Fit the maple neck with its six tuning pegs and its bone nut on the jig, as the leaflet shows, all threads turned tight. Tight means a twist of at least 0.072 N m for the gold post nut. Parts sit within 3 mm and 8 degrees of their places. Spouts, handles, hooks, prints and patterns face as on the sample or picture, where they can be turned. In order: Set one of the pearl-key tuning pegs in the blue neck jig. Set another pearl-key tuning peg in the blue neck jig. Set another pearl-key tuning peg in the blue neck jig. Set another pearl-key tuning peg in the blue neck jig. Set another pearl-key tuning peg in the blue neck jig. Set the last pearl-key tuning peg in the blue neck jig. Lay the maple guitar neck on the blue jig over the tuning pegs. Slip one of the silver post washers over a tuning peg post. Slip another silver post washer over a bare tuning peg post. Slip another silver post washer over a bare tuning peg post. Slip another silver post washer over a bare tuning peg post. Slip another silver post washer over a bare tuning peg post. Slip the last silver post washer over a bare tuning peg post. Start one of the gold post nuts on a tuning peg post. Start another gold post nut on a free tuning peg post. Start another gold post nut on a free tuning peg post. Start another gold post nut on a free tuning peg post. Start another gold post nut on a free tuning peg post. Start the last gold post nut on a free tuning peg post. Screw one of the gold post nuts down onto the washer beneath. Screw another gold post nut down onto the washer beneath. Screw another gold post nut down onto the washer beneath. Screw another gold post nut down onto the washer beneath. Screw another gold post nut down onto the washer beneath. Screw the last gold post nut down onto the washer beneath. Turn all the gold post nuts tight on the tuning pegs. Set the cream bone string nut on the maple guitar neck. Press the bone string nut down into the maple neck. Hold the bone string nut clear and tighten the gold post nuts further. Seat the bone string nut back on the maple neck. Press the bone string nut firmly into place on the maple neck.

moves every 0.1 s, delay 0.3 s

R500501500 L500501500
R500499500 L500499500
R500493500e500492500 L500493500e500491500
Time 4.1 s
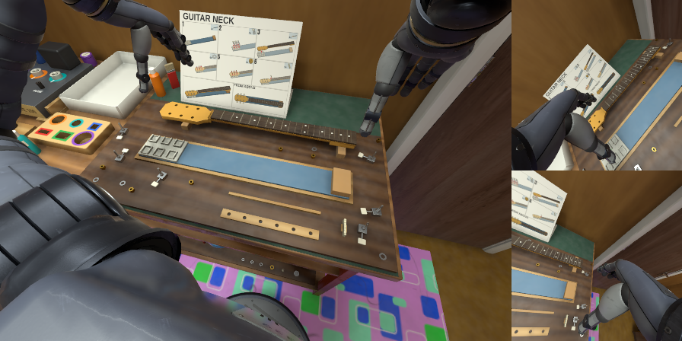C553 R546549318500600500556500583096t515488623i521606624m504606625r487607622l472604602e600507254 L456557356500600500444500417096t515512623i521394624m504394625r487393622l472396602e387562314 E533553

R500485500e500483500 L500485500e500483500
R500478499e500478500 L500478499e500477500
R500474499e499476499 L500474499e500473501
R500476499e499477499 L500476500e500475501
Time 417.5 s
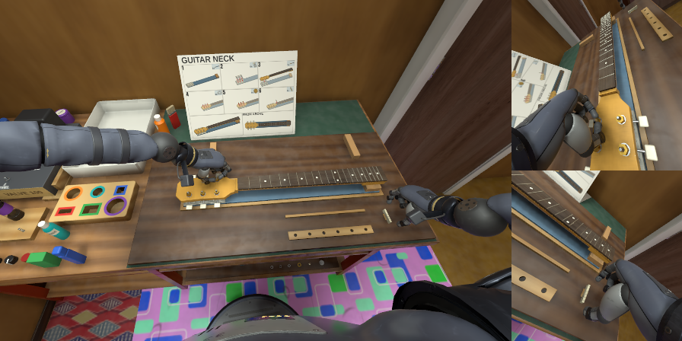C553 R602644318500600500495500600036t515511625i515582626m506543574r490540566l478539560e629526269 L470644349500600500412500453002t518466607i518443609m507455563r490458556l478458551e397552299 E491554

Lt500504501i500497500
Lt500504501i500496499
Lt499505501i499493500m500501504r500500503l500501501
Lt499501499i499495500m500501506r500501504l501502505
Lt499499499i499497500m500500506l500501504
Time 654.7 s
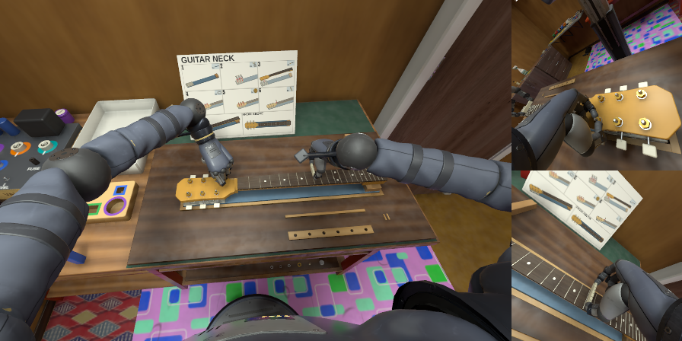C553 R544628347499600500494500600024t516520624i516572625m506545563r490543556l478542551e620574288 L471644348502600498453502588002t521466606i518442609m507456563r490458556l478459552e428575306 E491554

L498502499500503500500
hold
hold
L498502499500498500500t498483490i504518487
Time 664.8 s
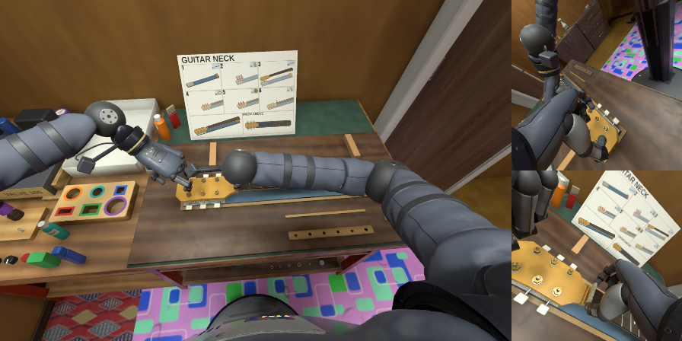C553 R486635343500600500494500600024t516520624i516572625m506545563r490543556l478542551e569595312 L442623328501600500402501517037t514488612i515418613m506456574r490460566l479461559e374564273 E491554

L469502487499460500500
L470501488500461501500
L471501488500462501500
Rt501515497r500501499 L476501490499467500500
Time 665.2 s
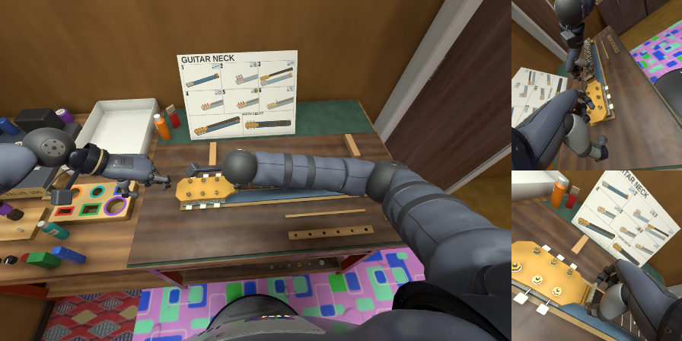C553 R486635343500600500494500600024t516520624i516572625m506545563r490543556l478542551e569595312 L429622323500600500409501458037t515488612i515418613m506456574r490460566l479461559e363558251 E491554

L481501492499474500500
L486501495500482500500
L492501498500489500500
L497501499500495500500
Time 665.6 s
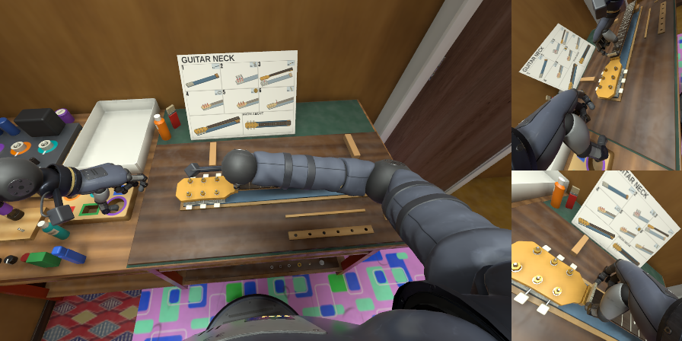C553 R486635343500600500494500600024t516520624i516572625m506545563r490543556l478542551e569595312 L418622319500600500439500421037t515488612i515418613m506456574r490460566l479461559e360554236 E491554

hold
hold
R500504499t502518496i501485497
R500507499t502520495i502482496
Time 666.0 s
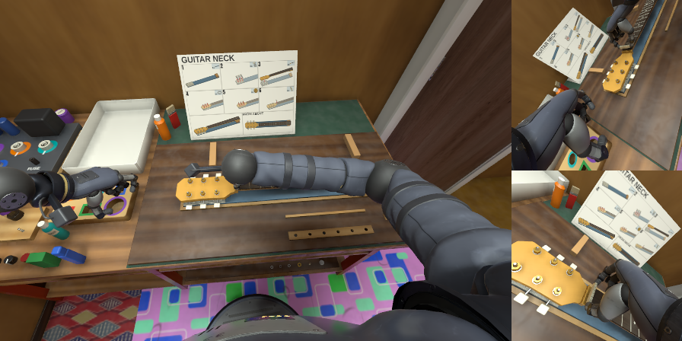C553 R486635343500600500494500600024t516520624i516572625m506545563r490543556l478542551e569595312 L416622318500600500448500415037t515488612i515418613m506456574r490460566l479461559e360554233 E491554

R500508499t502520495
R500506500t501520495i502481496 L500501500
R500504500
R501502500
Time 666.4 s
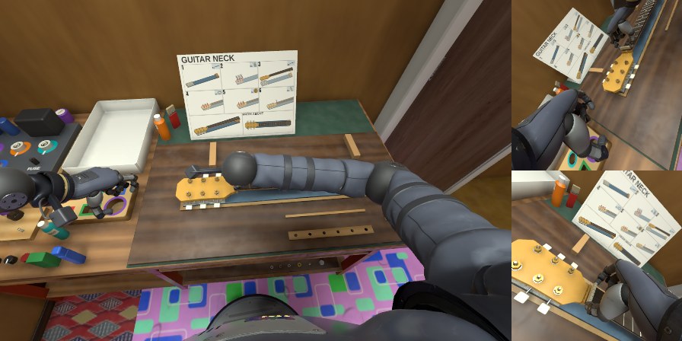C553 R486637342500600500494500600023t516521624i516573625m506545563r490543556l478542551e569596311 L416622318500600500448500415037t515488612i515418613m506456574r490460566l479461559e360554233 E491554

hold
R502502500
hold
hold
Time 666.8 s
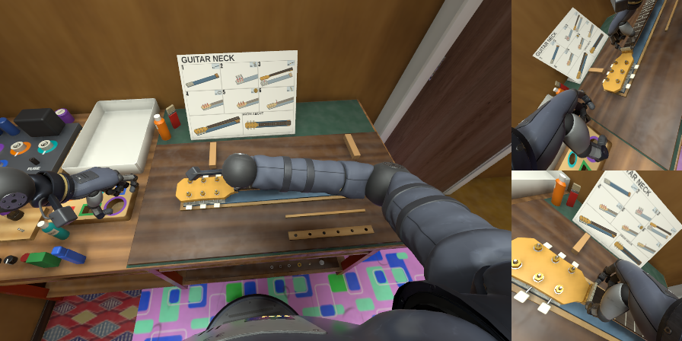C553 R486637342500600500494500600023t516521624i515573625m506545563r490543556l478542551e569596311 L415622318500600500448500415037t515488612i515418613m506456574r490460566l479461559e360554233 E491554

R500502500
R500503500
R500503500
R500503500
